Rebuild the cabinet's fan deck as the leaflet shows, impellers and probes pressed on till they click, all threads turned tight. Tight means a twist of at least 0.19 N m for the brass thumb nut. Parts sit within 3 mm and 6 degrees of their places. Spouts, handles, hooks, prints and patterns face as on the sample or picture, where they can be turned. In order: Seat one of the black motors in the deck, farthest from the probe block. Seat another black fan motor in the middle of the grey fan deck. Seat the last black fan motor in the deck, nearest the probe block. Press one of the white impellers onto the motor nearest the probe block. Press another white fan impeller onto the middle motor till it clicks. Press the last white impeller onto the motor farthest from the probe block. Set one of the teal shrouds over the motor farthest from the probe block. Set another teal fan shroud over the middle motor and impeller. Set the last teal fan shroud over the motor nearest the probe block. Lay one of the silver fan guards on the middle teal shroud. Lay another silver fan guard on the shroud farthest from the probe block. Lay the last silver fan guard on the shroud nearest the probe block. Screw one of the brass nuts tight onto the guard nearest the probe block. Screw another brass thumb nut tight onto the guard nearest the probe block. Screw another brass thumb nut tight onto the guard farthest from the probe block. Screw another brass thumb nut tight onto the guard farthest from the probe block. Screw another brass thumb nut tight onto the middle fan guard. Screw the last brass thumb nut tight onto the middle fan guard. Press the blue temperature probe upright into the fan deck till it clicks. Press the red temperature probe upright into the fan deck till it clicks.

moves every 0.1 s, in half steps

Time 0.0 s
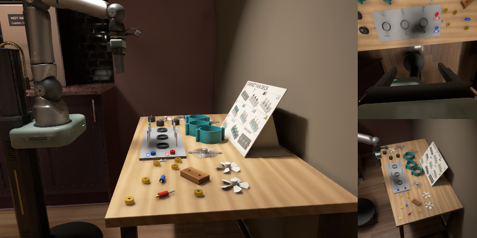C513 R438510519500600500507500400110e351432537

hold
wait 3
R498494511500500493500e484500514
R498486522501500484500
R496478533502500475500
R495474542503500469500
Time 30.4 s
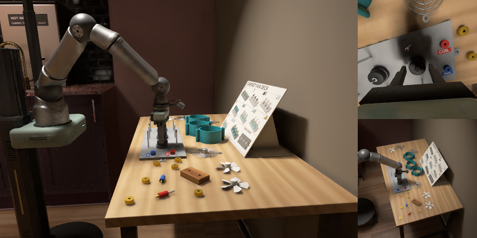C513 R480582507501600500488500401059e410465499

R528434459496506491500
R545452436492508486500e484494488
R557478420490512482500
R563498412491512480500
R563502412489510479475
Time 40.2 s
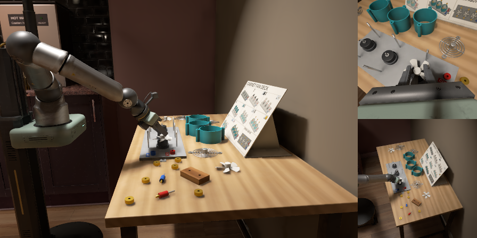C513 R482573508554573542561501421031e377485457

R533456471498512506500
R557466451498518511500
R570490438499524513500
R576508432496526514503e560504526
R578516433497528512500e564512526
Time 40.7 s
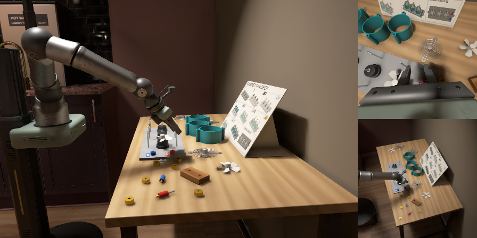C513 R497569495552579531546504411034e386482462

R576518432495528511500e566516527
R576516432495528511500e566518530
R577518430496530510500
R577518430496530507500
R577518430494528506500
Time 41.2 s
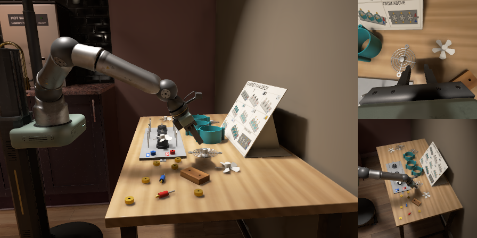C513 R520573474550585513518505402034e404489470

R577518430494530506500
R576518432494530506500
R571518436495528504500
R566520440496526502500
R550520454494520501500
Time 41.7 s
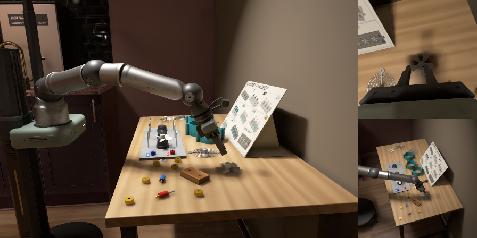C513 R539578457548588498492502400034e424508482

R534522472496512500500
R517518485498506499500
R504514493
hold
hold
hold
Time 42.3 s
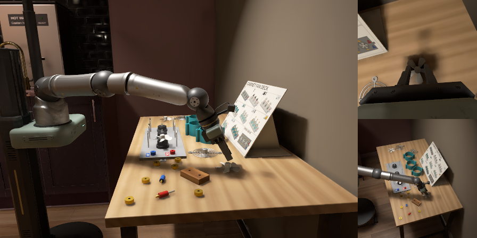C513 R542581454548588495488501401034e430518488

hold
hold
R502514501499502502500
R502528501
R502532501
R500524500
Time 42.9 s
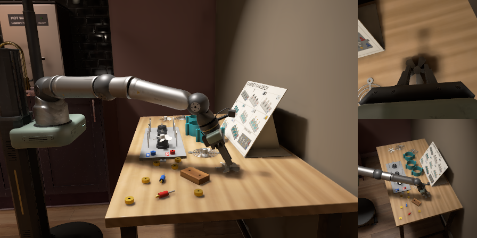C513 R542587454547588494487500401034e431521489

R500516500
R500506500
hold
R500500500
R500500500500502500466
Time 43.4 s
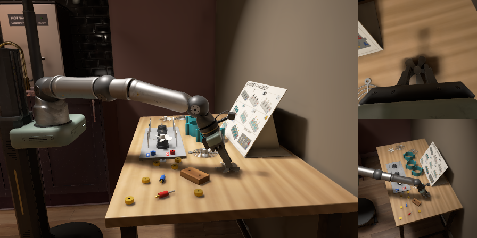C513 R542588454547588494487500401031e431523489

hold
R500500500
hold
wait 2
R500476500
R499448502
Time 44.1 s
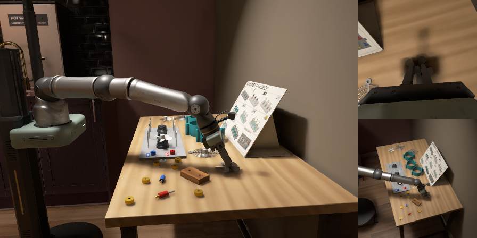C513 R543586454547588494487500401019e431521489

R493422507500498500500
R487412518499494502500
R471426539499488502500e460406473
R456450562501484503500e446402469
R442470577501480503500e444406472
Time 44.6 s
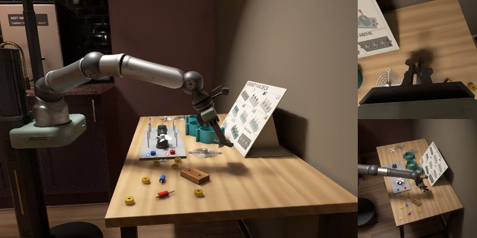C513 R536567463547588496494499400019e422498484

R436486587501478503500
R436492590501476503500
R435494589502476504500
R436494590502476504500
R437494588501476503500
